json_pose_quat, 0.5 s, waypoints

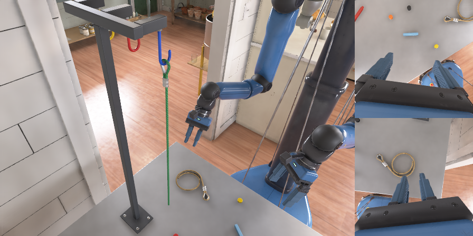R 511 -294 161, 48 2 -87, 30 -94 15, 28. L 516 86 203, 36 -17 -92, -68 -72 -13, 94. Camera 1084 134 882, -58 -51 -64, -67 74 1
{"right": {"position": [0.511, -0.294, 0.161], "rotation": [0.035, 0.954, 0.167, 0.248], "gripper": 0.028}, "left": {"position": [0.516, 0.086, 0.203], "rotation": [0.010, 0.905, -0.375, 0.201], "gripper": 0.094}}

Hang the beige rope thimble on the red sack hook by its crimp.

{"right": {"position": [0.533, -0.200, 0.105], "rotation": [-0.066, 0.914, 0.335, 0.219]}, "left": {"position": [0.516, 0.087, 0.203]}}
